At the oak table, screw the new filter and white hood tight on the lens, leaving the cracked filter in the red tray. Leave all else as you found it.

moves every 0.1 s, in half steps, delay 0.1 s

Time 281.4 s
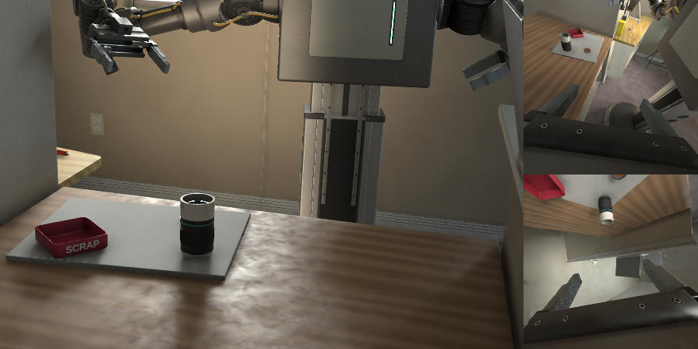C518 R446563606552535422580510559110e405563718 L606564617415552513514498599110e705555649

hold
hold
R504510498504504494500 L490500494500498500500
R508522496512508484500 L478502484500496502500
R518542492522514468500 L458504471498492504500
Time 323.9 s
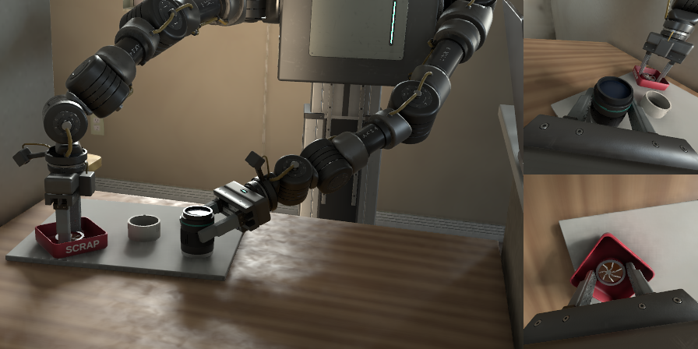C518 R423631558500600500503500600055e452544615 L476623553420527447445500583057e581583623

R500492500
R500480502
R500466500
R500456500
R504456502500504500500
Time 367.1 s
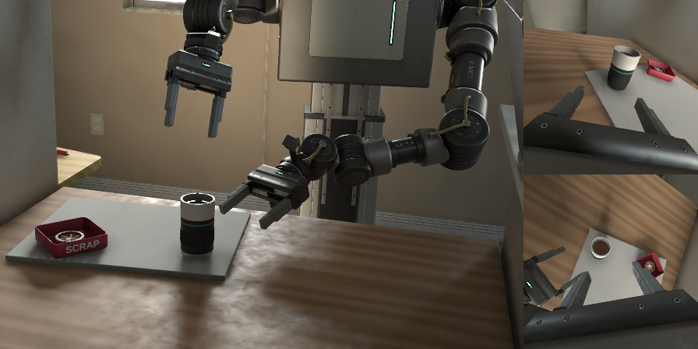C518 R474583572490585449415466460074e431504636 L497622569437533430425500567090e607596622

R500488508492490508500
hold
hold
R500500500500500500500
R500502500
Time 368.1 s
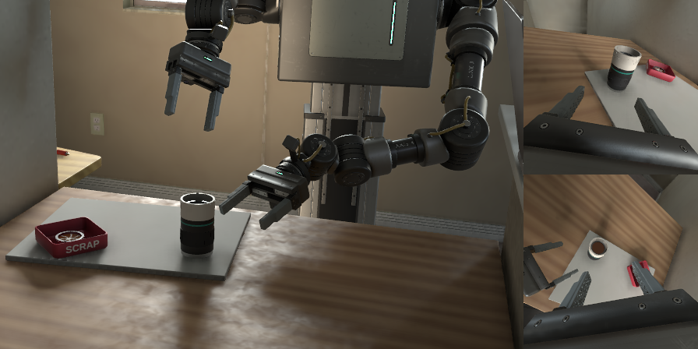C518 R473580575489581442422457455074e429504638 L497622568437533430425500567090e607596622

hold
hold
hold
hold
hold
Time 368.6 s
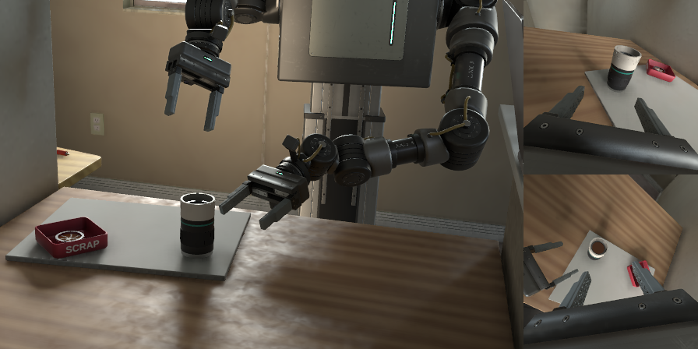C518 R473580575489581442422457455074e429504638 L497622568437533430425500567090e607596622

done
